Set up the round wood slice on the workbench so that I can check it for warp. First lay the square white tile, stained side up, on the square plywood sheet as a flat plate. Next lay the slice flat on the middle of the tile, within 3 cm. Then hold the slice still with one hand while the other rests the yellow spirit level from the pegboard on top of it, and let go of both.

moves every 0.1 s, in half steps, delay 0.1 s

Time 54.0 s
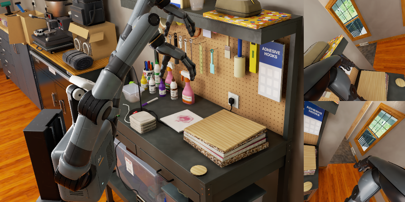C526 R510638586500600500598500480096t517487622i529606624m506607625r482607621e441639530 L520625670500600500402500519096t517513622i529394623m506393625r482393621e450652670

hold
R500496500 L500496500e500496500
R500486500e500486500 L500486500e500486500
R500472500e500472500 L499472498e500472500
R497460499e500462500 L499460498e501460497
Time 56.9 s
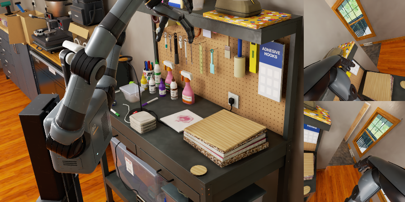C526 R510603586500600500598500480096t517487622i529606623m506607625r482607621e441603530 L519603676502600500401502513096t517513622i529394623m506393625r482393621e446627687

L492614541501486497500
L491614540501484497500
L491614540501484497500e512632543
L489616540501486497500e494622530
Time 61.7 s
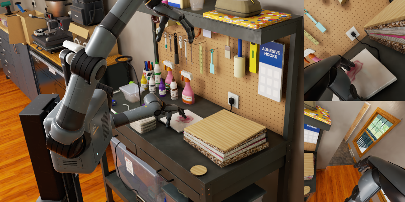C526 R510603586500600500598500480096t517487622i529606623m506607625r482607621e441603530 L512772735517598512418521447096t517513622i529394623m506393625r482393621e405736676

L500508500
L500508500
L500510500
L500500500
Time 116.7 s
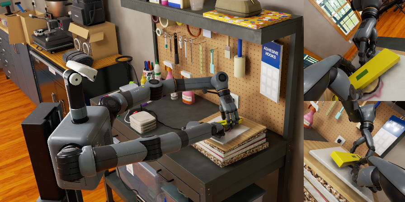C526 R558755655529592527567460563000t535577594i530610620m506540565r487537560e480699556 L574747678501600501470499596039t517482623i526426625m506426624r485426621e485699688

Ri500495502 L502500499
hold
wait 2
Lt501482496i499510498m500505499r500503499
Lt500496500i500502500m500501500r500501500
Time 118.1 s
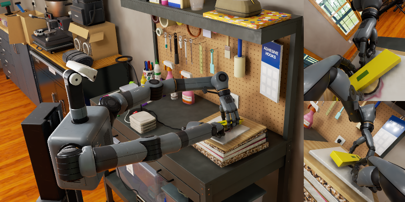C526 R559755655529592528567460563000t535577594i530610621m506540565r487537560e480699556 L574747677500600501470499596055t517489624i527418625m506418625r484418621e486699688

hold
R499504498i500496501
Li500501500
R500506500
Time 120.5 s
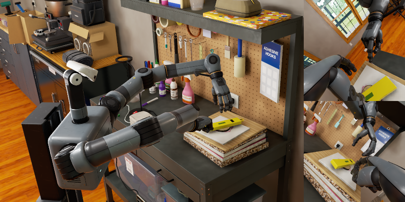C526 R542736639529592527567460563000t535577594i530610620m506540565r487537560e481668535 L563720671501600502470499596062t517493624i527415625m506414625r484414621e475686696

hold
hold
hold
hold
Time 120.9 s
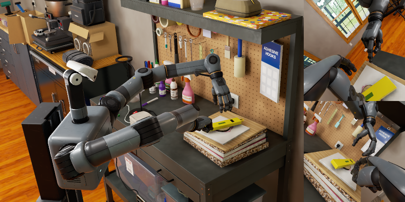C526 R542736639529592527567461563000t535577594i530610620m506540565r487537560e481668535 L563720671501600502470499596062t517493624i527415625m506414625r484414621e475686696

hold
hold
hold
hold
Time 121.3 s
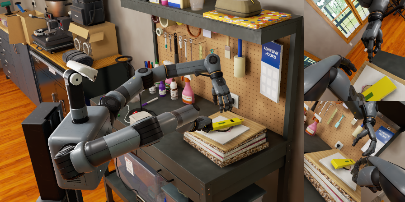C526 R542736640529592527567461563000t535577594i530610620m506540565r487537560e481668535 L563720671501600502470499596062t517493624i527415625m506414625r484414621e475686696

done
